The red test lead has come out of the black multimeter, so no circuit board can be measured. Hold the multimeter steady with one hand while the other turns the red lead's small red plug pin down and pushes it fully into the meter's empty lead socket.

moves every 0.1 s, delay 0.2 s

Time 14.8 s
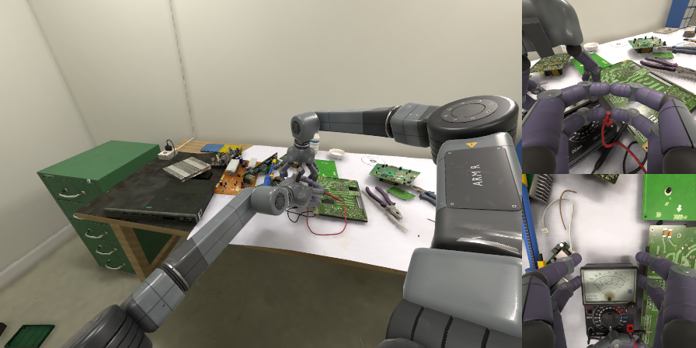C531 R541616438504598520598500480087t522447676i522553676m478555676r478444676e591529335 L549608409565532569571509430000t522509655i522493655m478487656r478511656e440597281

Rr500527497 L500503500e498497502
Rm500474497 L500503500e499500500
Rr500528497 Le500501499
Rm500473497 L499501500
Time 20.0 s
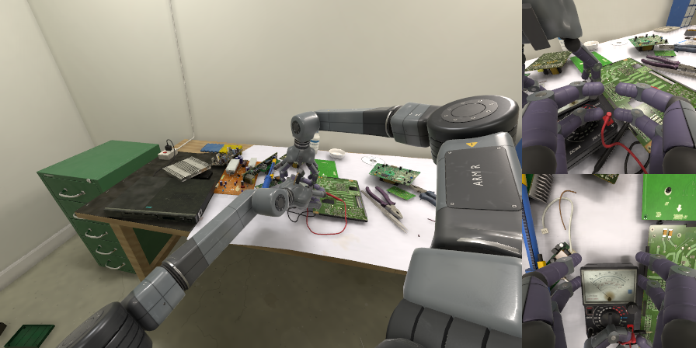C531 R541615438504598520598500480087t522447676i522553676m478555676r478445676e591529335 L549609409564532570571509430020t522520656i522481656m478480656r478519656e439596282

Rm500458492 L500499500m500498500
L500495500500500499500
L499491500
L499489500498500497500m500501500
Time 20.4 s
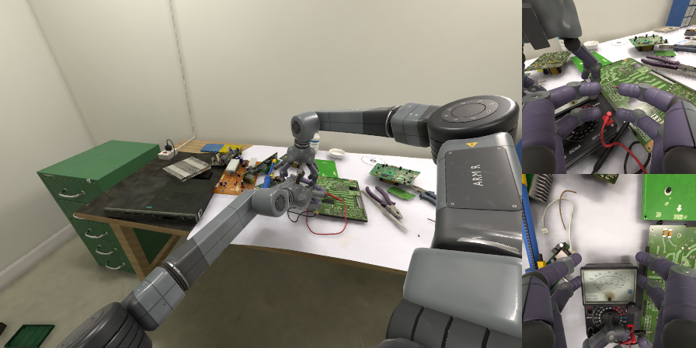C531 R541615438504598520598500480087t522447676i522553676m478555676r478445676e591529335 L549609409564532570571509430022t522521656i522480656m478478656r478520656e439595282

L499488500497500495500m500502500
Rm500457492 L499490501498500495500
L499492501498500496500
Lm500501500
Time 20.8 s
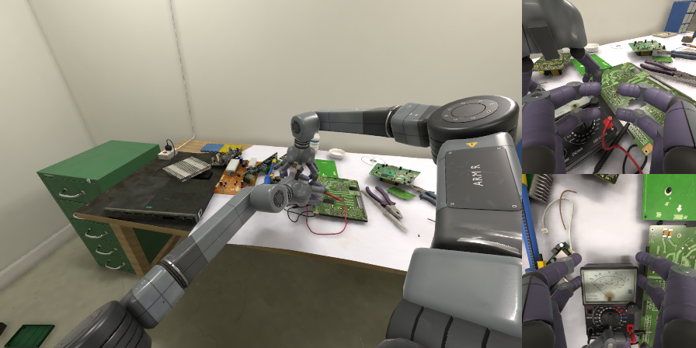C531 R541615438504598520598500480087t522447676i522553676m478555676r478445676e591529335 L549604410566530569571503430022t522521656i522480656m478478656r478520656e439595282

hold
Rm500456491
hold
hold
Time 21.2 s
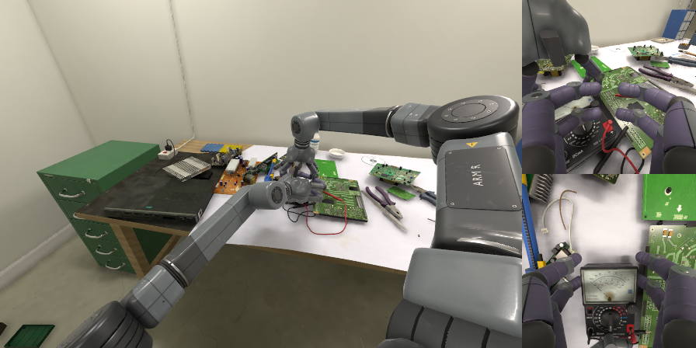C531 R541615438504598520598500480087t522447676i522553676m478555676r478445676e591529335 L549603410567530568571500430022t522521656i522480656m478479656r478520656e439595282

L502499497t500495500i500505500m500505500r500495500
L504499495
L504500494t500496500i500505500m500505500r500495500
Rm500455491 L504500494t500497500i500505500m500505500r500495500
L504500494t500497500i500505500m500505500r500495500
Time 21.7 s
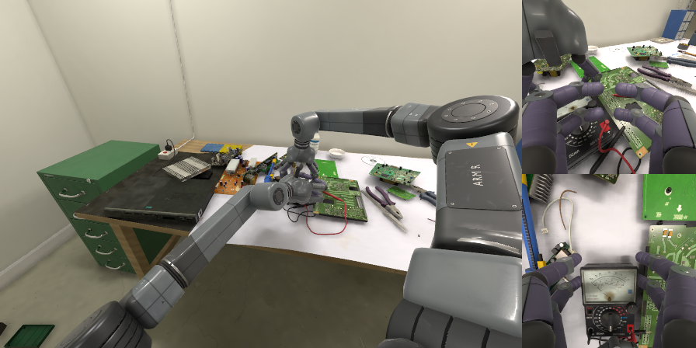C531 R541615438504598520598500480087t522447676i522553676m478555676r478445676e591529335 L550603408567530568571500430013t522516656i522484656m478484656r478516656e439595282

L504499494t500497500i500505500m500505500r500495500
L504499495t500496500i500505500m500505500r500495500
L503500495t500496500i500505500m500505500r500495500
L502502497t500496500i500504500m500505500r500495500
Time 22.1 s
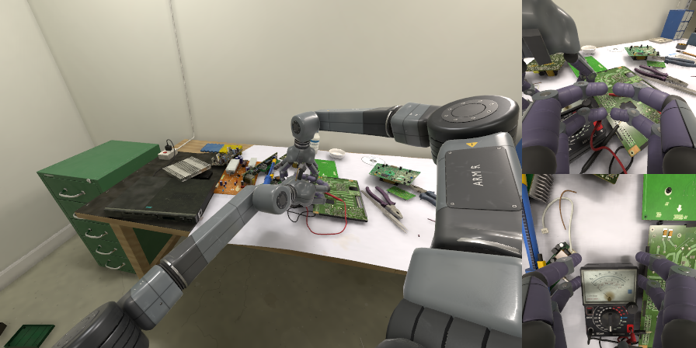C531 R541615438504598520598500480087t522447676i522553676m478555676r478445676e591529335 L552603406567529568571500430004t522513656i522490656m478490656r478510656e438595282

L501505499t500496500i500503500
L500506499t500496500
L500505499t500498499i500504498m500505497r500495497
L500503499
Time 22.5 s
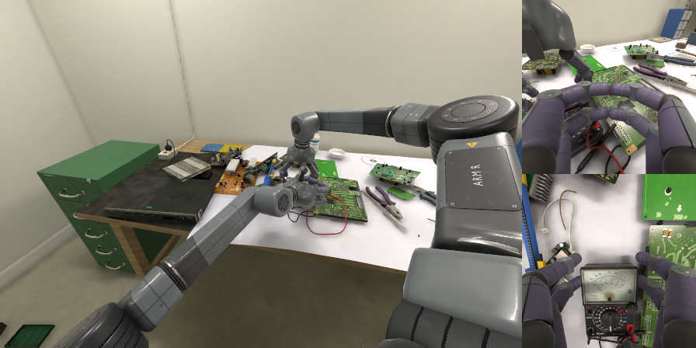C531 R541615438504598520598500480087t522447676i522553676m478555676r478445676e591529335 L553605405567530568571500430000t522509656i522492657m478492657r478508657e438596281

L500502500i500505497m500505497r500495497
L499503501
L499504502i500504498
L499506503r500496497
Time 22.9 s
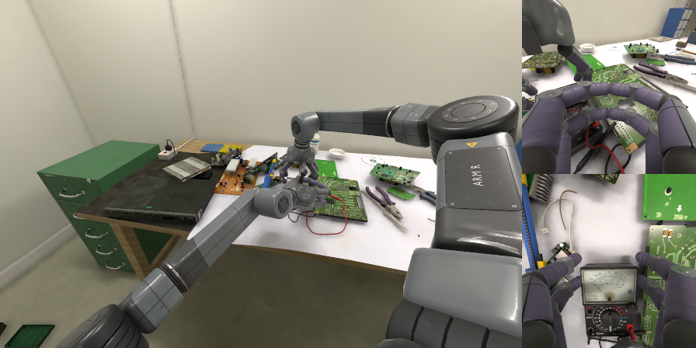C531 R541615438504598521598500480087t522447676i522553676m478555676r478445676e591529335 L553606405567529568571500430000t522509656i522493656m478493657r478508657e438596281

L499507503m500504497
L500507502m500503498
L500509501i500503498r500497498
L499510501
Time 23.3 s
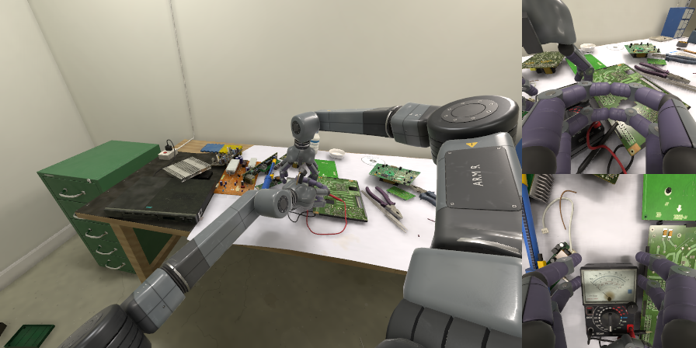C531 R541615438504598521598500480087t522447676i522553676m478555676r478445676e591529335 L553607406567529568571501430000t522509656i522494656m478493655r478508656e439596281

L499511501m500502499
L499512501
L499513501t500499498r500497498
L499514502
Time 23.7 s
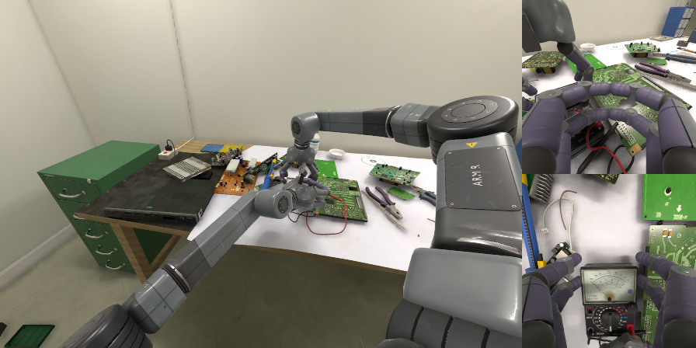C531 R542615438504598521598500480087t522447676i522553676m478555676r478445676e591529335 L553607406567529568571501430000t522509656i522493656m478493655r478508656e440597281

L499515502t500499499m500501500
L499516501r500497498
L499517501e501506497
L499514501r500498498e501505498
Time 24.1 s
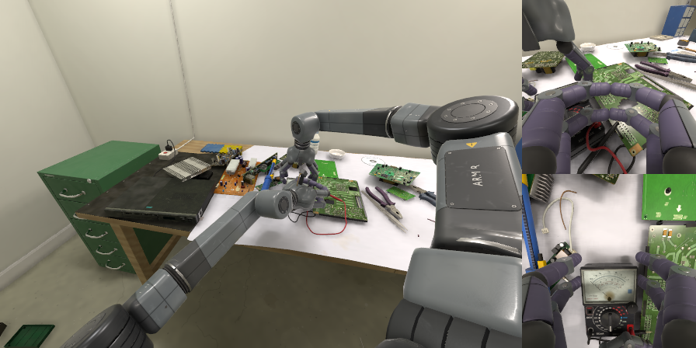C531 R542615439504598521598500480087t522447676i522553676m478555676r478445676e591529335 L553608407567530569571502430000t522510656i522494656m478493654r478509656e440597281

Lt500499499i500502499m500501500r500498499e502506497
Lm500500501
Lm500500501r500498499
hold
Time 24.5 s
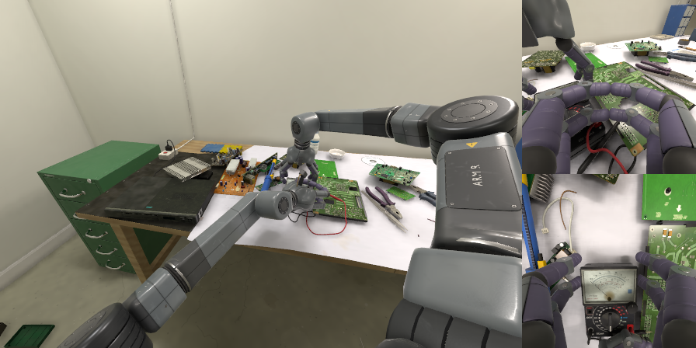C531 R542616439504598521598500480087t522447676i522553676m478555676r478445676e591529336 L553609407567530569571502430000t522510656i522494656m478493653r478509655e440596282

L499510500
L499506499
L499502498
L499498498
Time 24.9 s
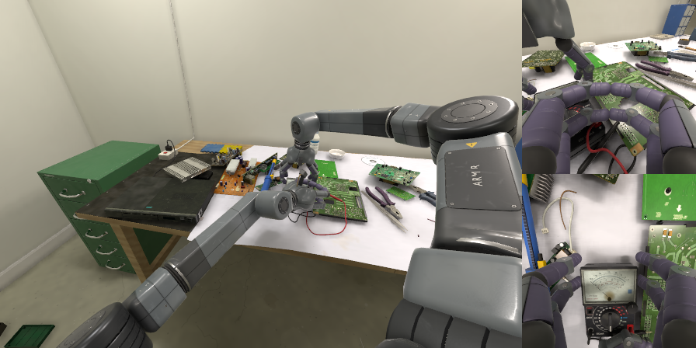C531 R541616438504598521598500480087t522447676i522553676m478555676r478445676e591529335 L553609407566530568571501430000t522510655i522494656m478493654r478509655e439596282

L499492498t500503502i500497502m500496503r500503502
L498486498t500515508i500482508m500481509r500518508
R500499502 L497481497t500527511i500468511m500468512r500532512
R501500506 L495480495t500527509i500469509m500469509r500530509
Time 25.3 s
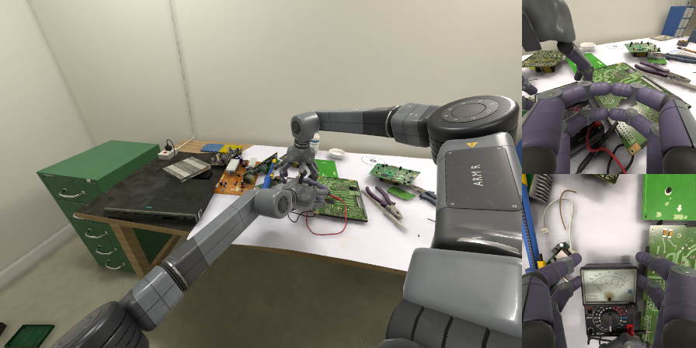C531 R541615438504598520598500480087t522447676i522553676m478555676r478445676e591529335 L552605406567530568571500430007t522515659i522489659m478487659r478514658e438594282

R502500510 L492478491499500500500m500481504
R502499512 L489476488499500501500t500506501m500493501r500507501
R503499515 L485476485i500498501
R503499518 L482476482499501501500
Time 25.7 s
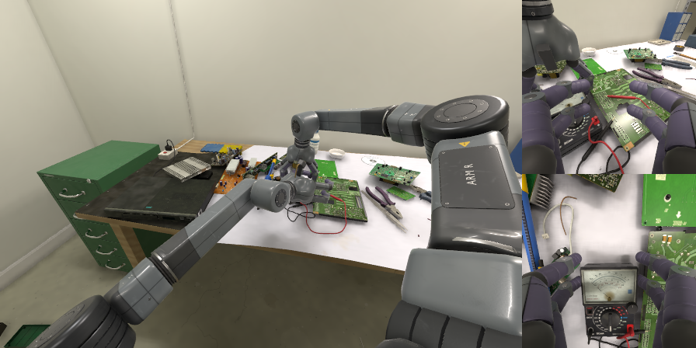C531 R542616442504598520598500480087t522447676i522553676m478555676r478445676e588529337 L549596402566530568572500430063t522541668i522459668m478457668r478542667e431591282

R504500521 L480477480m500501500r500499500
R504499524 L479478479499500501500
R505499524 L480482479499500501500
R505499523 L482484481
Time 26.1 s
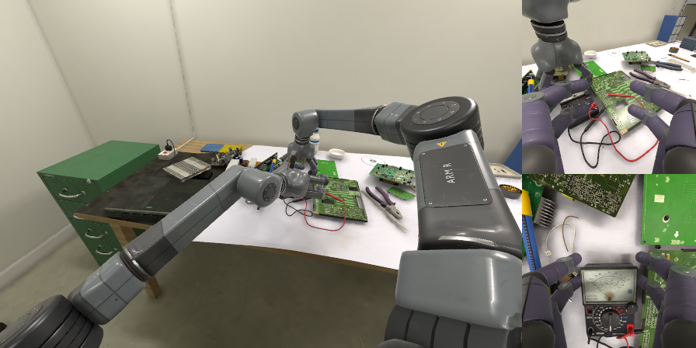C531 R544616451504598520598500480087t522447676i522553676m478555676r478445676e581531342 L540586394566532568572500430063t522541667i522459668m478458668r478542668e419588280

R504499521 L484487483499501501500m500501500r500499500
R503499519 L486489485
R503499516 L487491487
R503499513 L489492489499500500500
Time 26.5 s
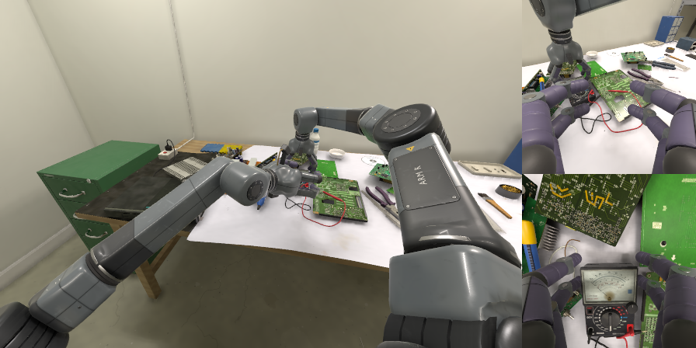C531 R546616461504598520598500480088t522447676i522553676m478555676r478445676e572536347 L533580386566533567571501430063t522541667i522459668m478458668r478542668e410586277

R502499510 L494495493
R502500507t500498500i500503500m500457492r500543492
R501500504t500489500i500511500m500465496r500535496
Rt500482500i500518500m500474500r500526500 L500500500
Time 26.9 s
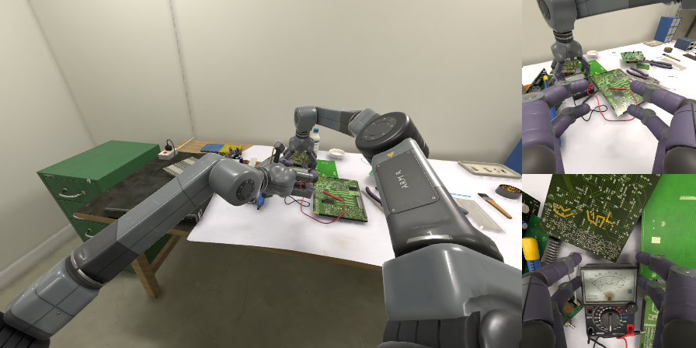C531 R547616466504598520598500480088t522446676i522554676m478555676r478445676e567540349 L530578383566534567571500430063t522541667i522459668m478459668r478541668e406585275

R500499500m500477501r500523501
Rm500480502r500520502
Rm500484501r500517501
Rm500487501r500514501
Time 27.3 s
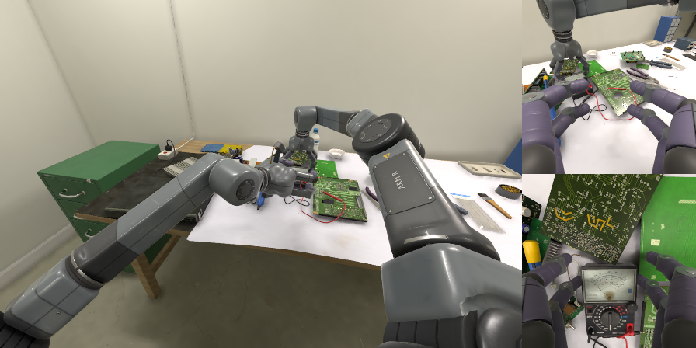C531 R547615466504598520598500480123t522429676i522571676m478556678r478444678e567540349 L530577383566534567571500430063t522541667i522459668m478459668r478541668e407586276

Rm500490501r500511501
Rm500493500r500508500
Rm500496500r500505500
Rm500499500r500502500
Rm500501499r500499499
Rm500504499r500496499
Rm500506499r500493499
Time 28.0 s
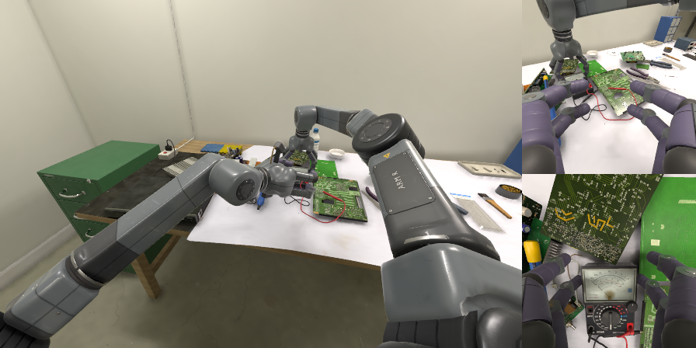C531 R547615466504598520598500480124t522428676i522571676m478558678r478443678e567540349 L530578383566534567571500430063t522541667i522459668m478459668r478541668e407586275

Rm500509499r500490499
Rm500510498r500489498
Rm500508499
Rm500505499r500495499
